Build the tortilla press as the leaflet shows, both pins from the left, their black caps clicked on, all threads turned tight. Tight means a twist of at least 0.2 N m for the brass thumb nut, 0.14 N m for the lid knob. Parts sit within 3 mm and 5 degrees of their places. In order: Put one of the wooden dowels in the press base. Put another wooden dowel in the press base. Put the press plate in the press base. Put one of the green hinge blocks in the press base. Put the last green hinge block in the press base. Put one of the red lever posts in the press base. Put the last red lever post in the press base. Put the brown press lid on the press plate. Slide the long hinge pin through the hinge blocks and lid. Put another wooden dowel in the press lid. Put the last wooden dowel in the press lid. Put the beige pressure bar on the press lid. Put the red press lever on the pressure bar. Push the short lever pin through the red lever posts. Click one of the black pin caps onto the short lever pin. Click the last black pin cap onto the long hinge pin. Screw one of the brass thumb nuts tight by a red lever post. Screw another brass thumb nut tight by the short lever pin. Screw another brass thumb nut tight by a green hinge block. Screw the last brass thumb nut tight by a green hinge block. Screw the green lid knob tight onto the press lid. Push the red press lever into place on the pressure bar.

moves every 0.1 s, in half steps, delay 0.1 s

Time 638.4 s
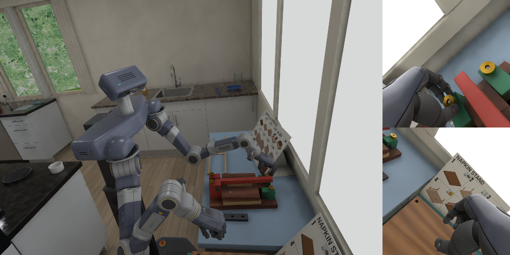C526 R500663372500600500600500505018t515524625i516569625m507544574r490540566l478539559e427672369 L578700486500600501402500522013t522467623i524437625m504442624r490457556l478458551e481673511

hold
Lt495485495i499509497m501505498
Lt501500500i500500501m500501500
Lt501501500i500499500m500499500
Lt500502500i500497500m500497500
L499500499499502501500t499502499i500497499m500496499
L497500500m500497500
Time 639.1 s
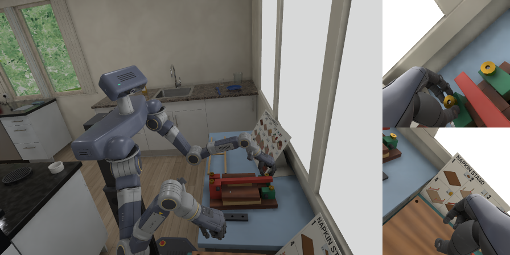C526 R500663372500600500600500505018t515524625i516569625m507544574r490540566l478539559e427672369 L578699486500600501403500522019t523471624i524434625m504439625r490457556l478458551e482673511

Li499500500m500498500
Li500501500
L497488503t493503502i500499501m502496501r500502510l501503509
L497468503t493499501i500501500m502499500r500502509l501503508
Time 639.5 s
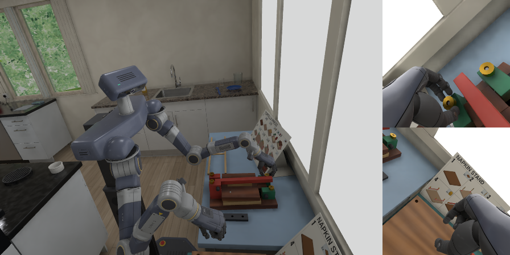C526 R500663372500600500600500505018t515524625i516569625m507544574r490540566l478539559e427672369 L578699485500600500403500523022t522472623i523433625m504437624r490457556l478458551e482673511

L497454503t494501501i500499500m502497500r500502508l501502507
L499454501m501498500r500500502l500500502
L499466501i500499500r500500501
Lr500500501
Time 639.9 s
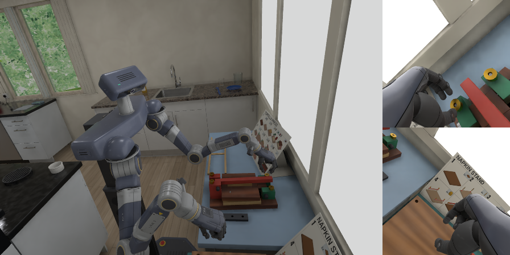C526 R500663372500600500600500505018t515524625i516569625m507544574r490540566l478539559e427672369 L578692485500600500403500523025t515473624i524433625m506433625r490460565l479461559e484671510

L497494503
hold
hold
L493482510t500508500i500492500m500492500
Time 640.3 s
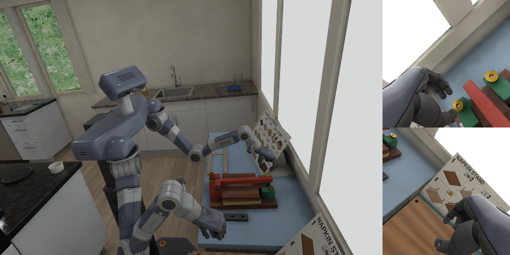C526 R500663372500600500600500505018t515524625i516569625m507544574r490540566l478539559e427672369 L578689485500600500403500523026t515473624i524433625m506433625r490460566l478461560e485670510

L486468523500498500500
L472482550499494499500
L457508577500492500500t500503500
L451518592500492500500
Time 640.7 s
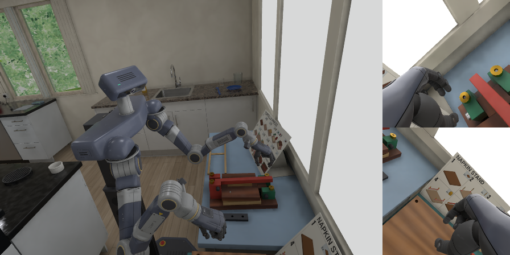C526 R500663372500600500600500505018t515524625i516569625m507544574r490540566l478539559e427672369 L573687495500600500402500519041t515481624i524425625m506425625r490460566l478461560e481674514

L450518593500492500500
L448520592500492500500
L448520592500490500500
L450518593500490500500
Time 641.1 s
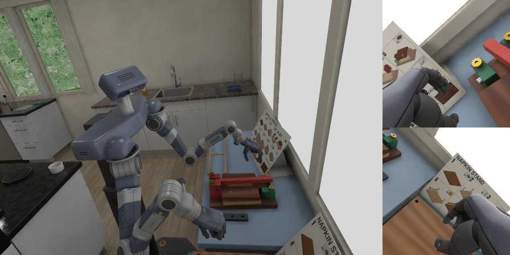C526 R500663372500600500600500505018t515524625i516569625m507544574r490540566l478539559e427672369 L562691515501600500401501512042t515482624i524425625m506425625r490460566l478461560e471681520

L450518593501492501500
L447520593501492501500
L447520593499490501500
L448518592500490500500
